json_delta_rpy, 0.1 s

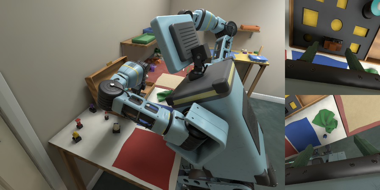R 347 -257 1110, 0 0 -100, 0 -100 0, 110. L 487 30 869, 17 3 -99, 19 -98 0, 72. Base. Camera 60 650 1374, 44 -71 -55, -84 -54 3

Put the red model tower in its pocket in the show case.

{"left": {"position": {"x": -0.4, "y": 0.1, "z": 3.5}}}
